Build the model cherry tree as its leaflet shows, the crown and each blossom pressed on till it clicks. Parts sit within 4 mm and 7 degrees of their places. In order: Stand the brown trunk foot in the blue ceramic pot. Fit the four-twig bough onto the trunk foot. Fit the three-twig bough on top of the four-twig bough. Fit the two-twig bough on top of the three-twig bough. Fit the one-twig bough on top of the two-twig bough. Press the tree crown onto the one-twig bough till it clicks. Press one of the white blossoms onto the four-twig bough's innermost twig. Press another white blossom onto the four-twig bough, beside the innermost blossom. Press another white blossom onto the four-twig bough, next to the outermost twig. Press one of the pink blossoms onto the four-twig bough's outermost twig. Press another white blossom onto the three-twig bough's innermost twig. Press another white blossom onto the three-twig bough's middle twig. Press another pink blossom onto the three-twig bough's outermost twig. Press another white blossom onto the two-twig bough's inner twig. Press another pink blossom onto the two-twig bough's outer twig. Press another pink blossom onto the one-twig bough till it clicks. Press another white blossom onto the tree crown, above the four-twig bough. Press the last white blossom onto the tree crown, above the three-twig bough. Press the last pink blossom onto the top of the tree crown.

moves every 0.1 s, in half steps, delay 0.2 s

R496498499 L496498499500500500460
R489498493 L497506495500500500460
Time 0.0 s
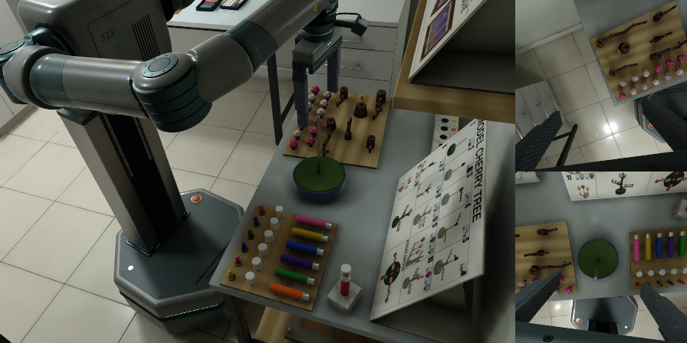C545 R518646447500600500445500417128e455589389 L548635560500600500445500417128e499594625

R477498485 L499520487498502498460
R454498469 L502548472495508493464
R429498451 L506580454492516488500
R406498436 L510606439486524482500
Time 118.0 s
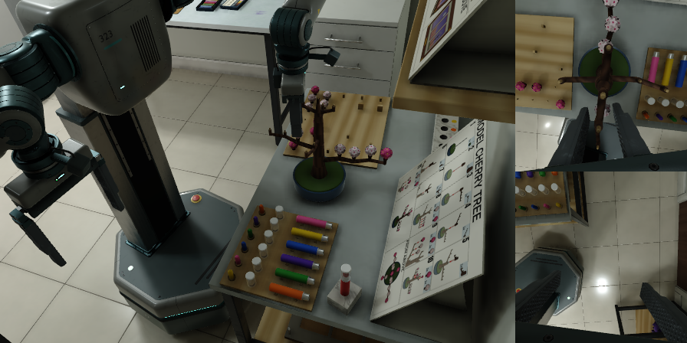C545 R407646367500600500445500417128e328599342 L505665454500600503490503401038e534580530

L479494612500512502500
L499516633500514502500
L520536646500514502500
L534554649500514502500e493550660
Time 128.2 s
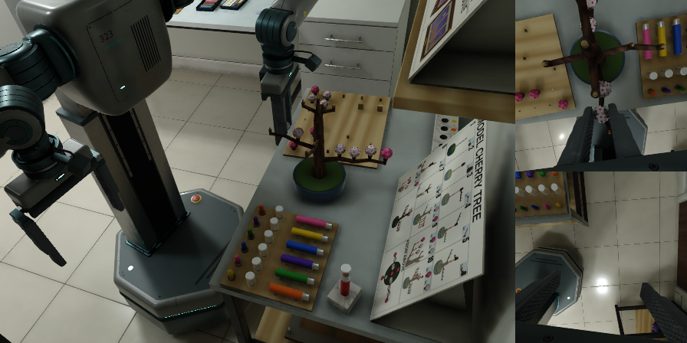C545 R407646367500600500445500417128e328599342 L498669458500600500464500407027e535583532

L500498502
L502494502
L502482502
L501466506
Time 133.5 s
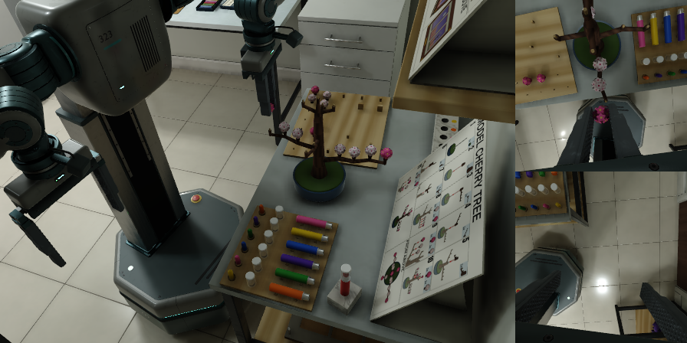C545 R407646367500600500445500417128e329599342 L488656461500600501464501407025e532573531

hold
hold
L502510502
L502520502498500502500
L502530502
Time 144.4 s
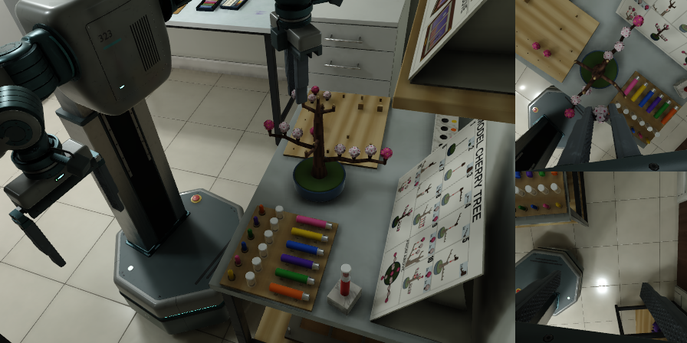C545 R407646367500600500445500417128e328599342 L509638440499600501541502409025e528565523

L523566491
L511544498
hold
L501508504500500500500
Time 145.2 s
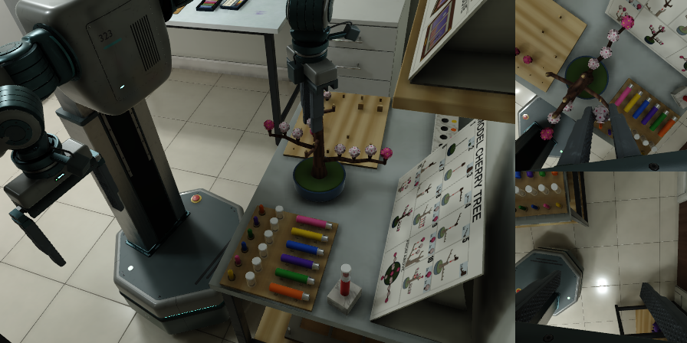C545 R407646367500600500445500417128e328599342 L514651436500600500541500409025e530571519

hold
L499498504
L501498506
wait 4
L500510502505500503500
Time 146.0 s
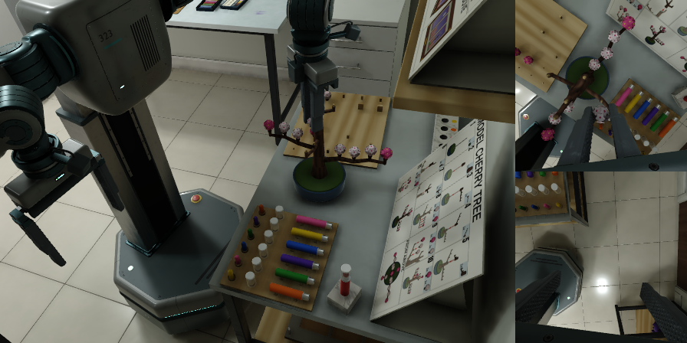C545 R407646367500600500445500417128e328599342 L514651437500600500541500409025e530572520

L500522502511500505500
L499532504513500507500
L501534504513500505500
L501534504509500504500
L499532504
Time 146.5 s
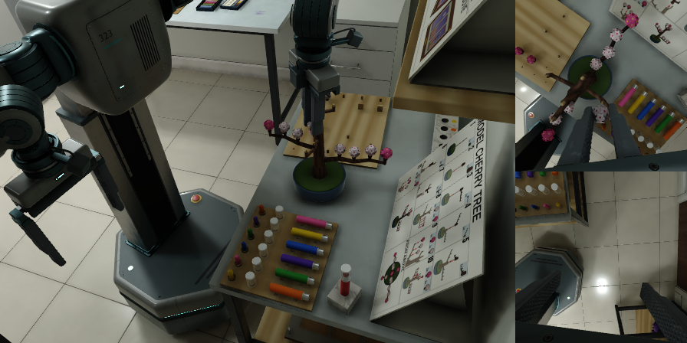C545 R407646367500600500445500417128e328599342 L514654437497600506541507409025e530575516

L500526502
L499520504
L500516502
L500512502500500500500
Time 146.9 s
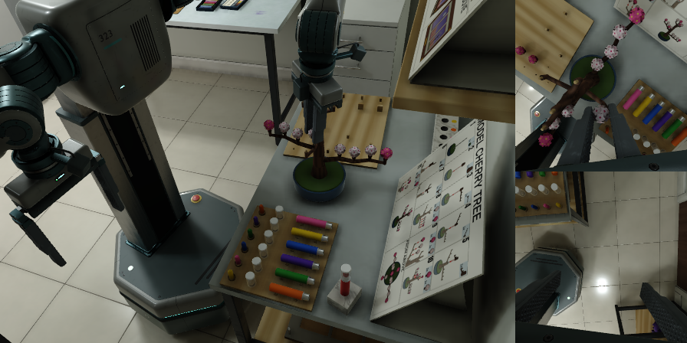C545 R407646367500600500445500417128e328599342 L514660437496599509540510409025e530578514

hold
hold
L499500504
hold
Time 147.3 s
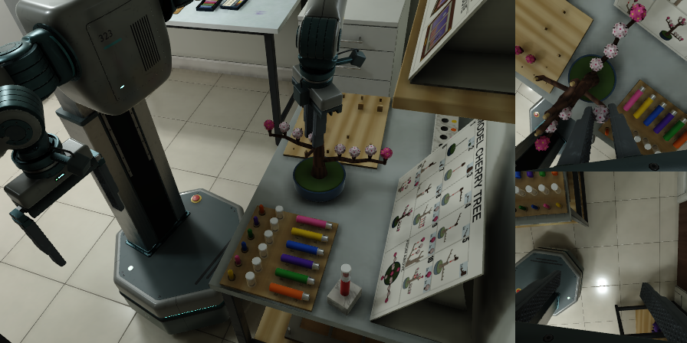C545 R407646367500600500445500417128e328599342 L514662437496599509540510409025e530579513

hold
hold
L500504502502500500500
L500510502
L500514502504500499500
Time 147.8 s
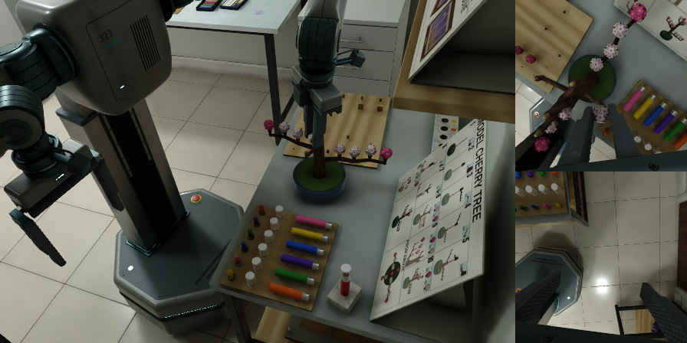C545 R407646367500600500445500417128e328599342 L514662437496599510540511409025e530579513

L500516502
L500520502504500499500
L500522502504500499500
hold
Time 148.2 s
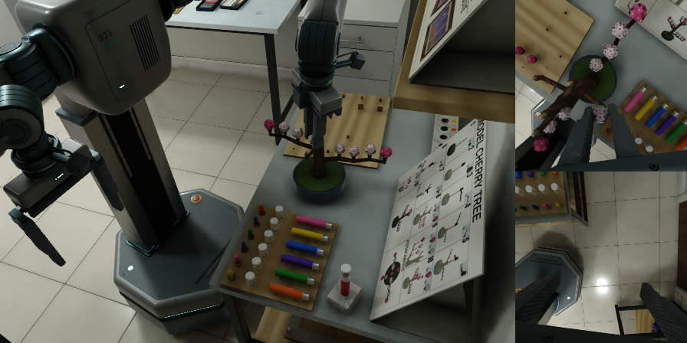C545 R407646367500600500445500417128e328599342 L514663437496599512540512409025e530579512

hold
L499510504496500501500
L499502504493500503500
L499494506e504496517
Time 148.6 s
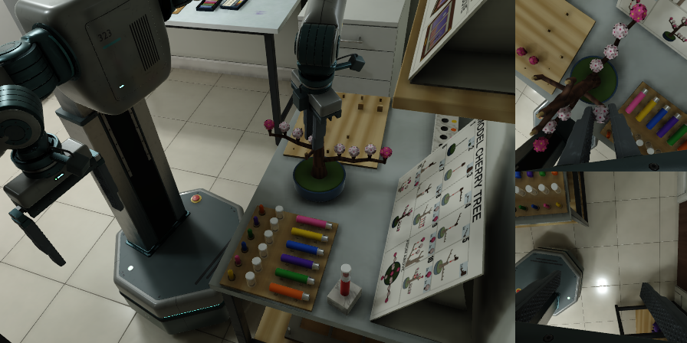C545 R407646367500600500445500417128e329599342 L514663437497599513541513410025e529579510

L499488506493502503500e503492515
L499488504
hold
hold
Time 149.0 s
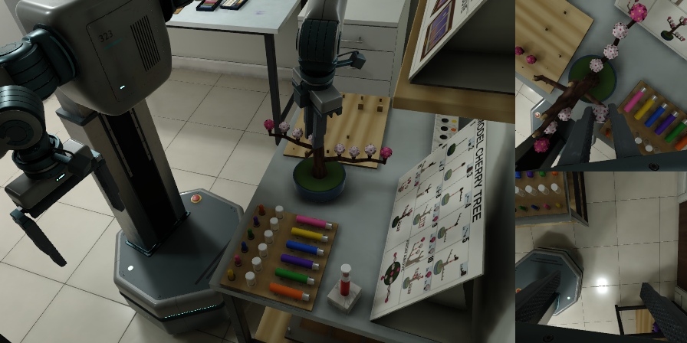C545 R407646367500600500445500417128e329599342 L514662437496599510540511409025e530579513

hold
L500492502500500500513
hold
L499496504
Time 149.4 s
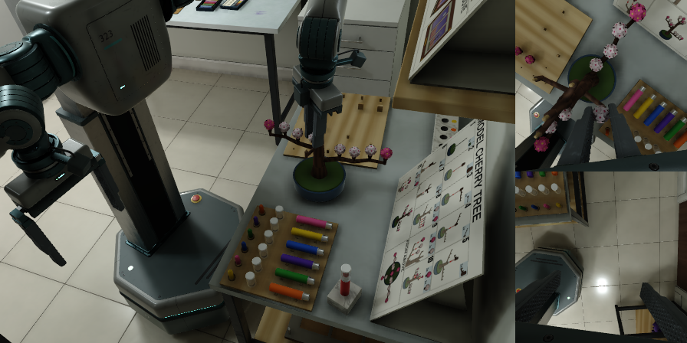C545 R407646367500600500445500417128e328599342 L514662437495599509540510409030e530578514

hold
L499498504
L500486502
L500470500
L498444502
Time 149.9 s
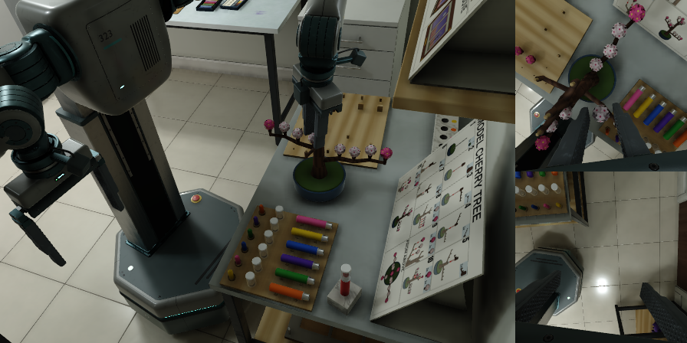C545 R407646367500600500445500417128e328599342 L514661437495599509540510409038e530578514

L495422503
L489402512
L484390525498498500500e486438526
L481390547497496497500
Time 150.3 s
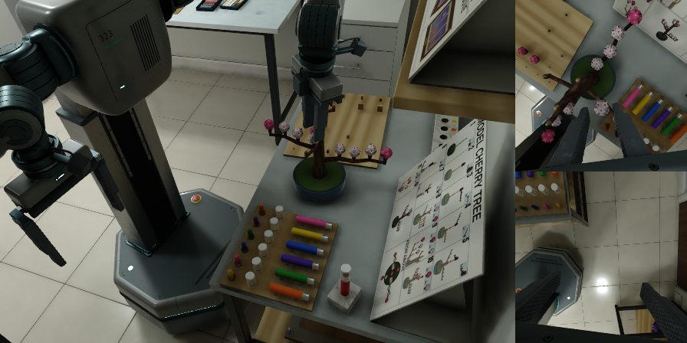C545 R407646367500600500445500417128e328599342 L514654437496599509540510409038e529574514

L481398565495496497500
L487426585495496497500
L496462600494496499500
L507508614494496499500
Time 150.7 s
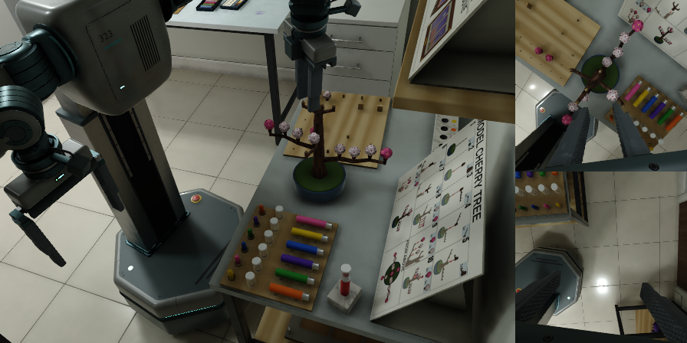C545 R407646367500600500445500417128e328599342 L511636442497600507541508409038e527564522

L513546624494496499500
L519582627e520550628
L520606621496498499500
L520624611497498497500
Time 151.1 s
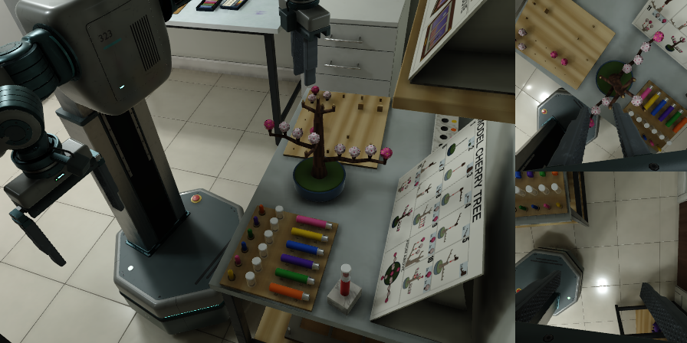C545 R407646367500600500445500417128e328599342 L512636463499600503544503410038e530566547

L518634602
L517640596498498500500
L515644589e502584580
L515646581
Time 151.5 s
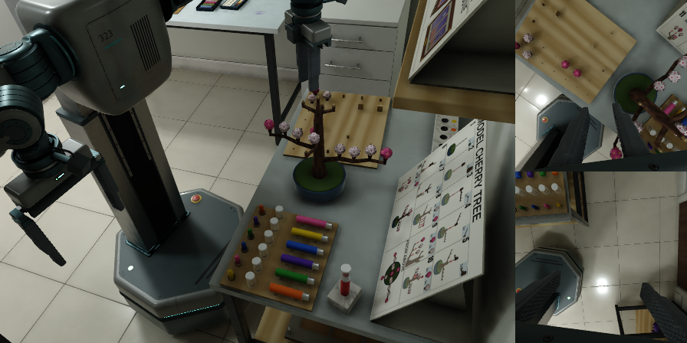C545 R407646367500600500445500417128e328599342 L515657481500600501544501410038e532579565

L512642572
L509630561
L506610548
L503582533e498538516
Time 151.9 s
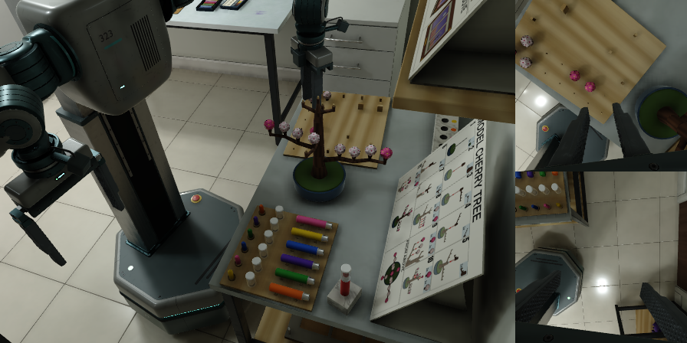C545 R407646367500600500445500417128e328599342 L518681494499600500545501411038e532593576

L501554521e499526504
L500528510498500498500e500514502
Le500508502
hold
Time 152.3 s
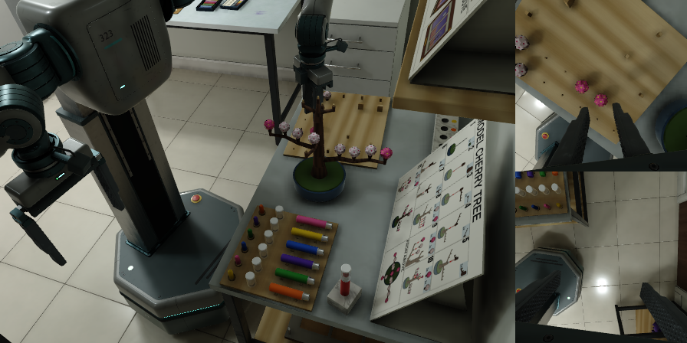C545 R407646367500600500445500417128e328599342 L519695500499600500545501411038e532599578

hold
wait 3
L498498498
hold
hold
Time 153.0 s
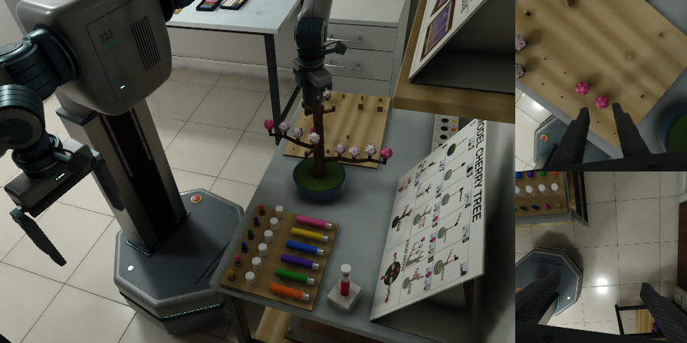C545 R407646367500600500445500417128e328599342 L519696500500600500545500411038e532599579

hold
hold
L500514502
L502532502
L502556502
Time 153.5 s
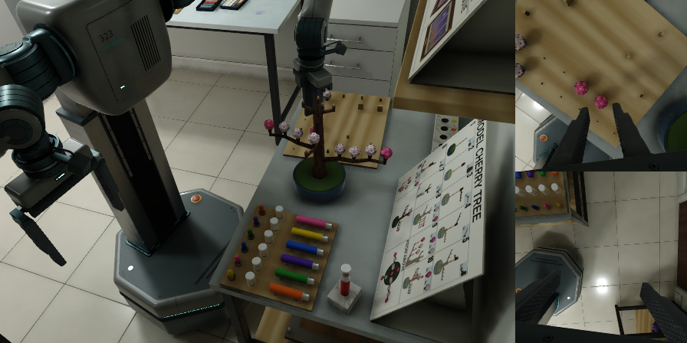C545 R407646367500600500445500417128e328599342 L518696499500600500545500411038e532599578

L504570501
L502566502
L500550502
L500528502
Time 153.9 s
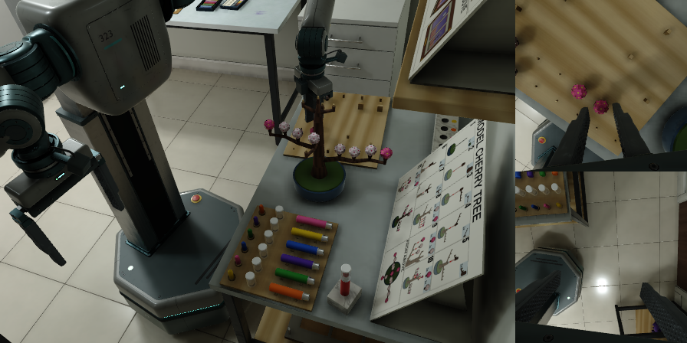C545 R407646367500600500445500417128e328599342 L519704499500600500545500411038e532603577

L500512502498500498462
hold
hold
L498498502
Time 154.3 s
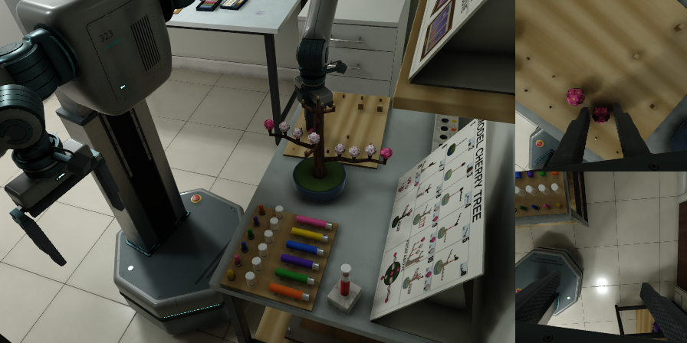C545 R407646367500600500445500417128e328599342 L519710500500600500545500411025e533607576

L498496502
L498482502e501486496
L500464500
L498434489
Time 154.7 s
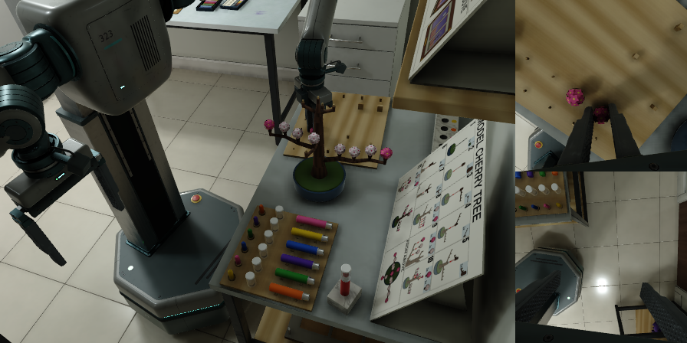C545 R407646367500600500445500417128e328599342 L519710500501600500545499411025e533607576

L495406476
L491374459500498500500e504436472
L486354446502496502500e506418456
L482342436502494502500
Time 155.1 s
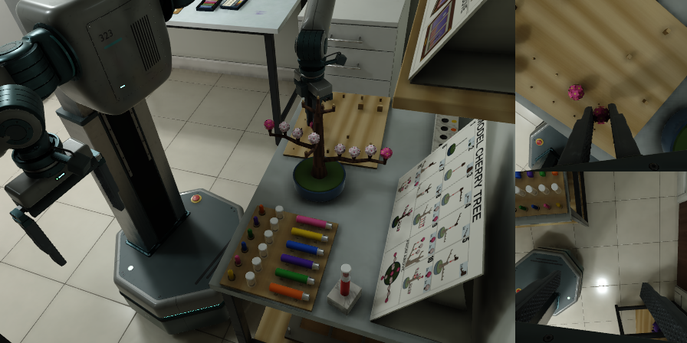C545 R407646367500600500445500417128e328599342 L519699497501600499545499411025e533599575

L478338434
L473340430500494500500
L469342429500492500500e493406429
L466346423500492500500e489404420
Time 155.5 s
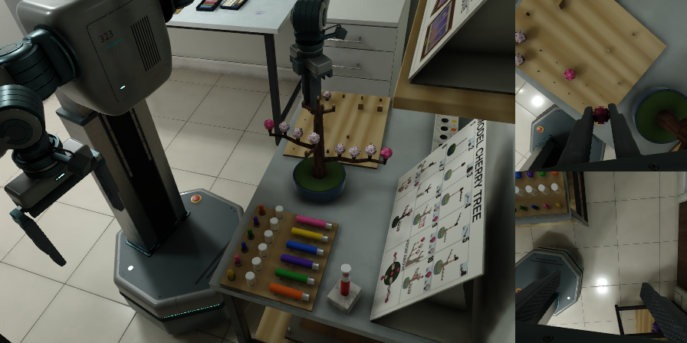C545 R407646367500600500445500417128e328599342 L516673486500600500548499412025e533585567

L464350416500490502500e483402412
L462364403500490502500e481414401
L461382393500488500500
L467418382500488500500
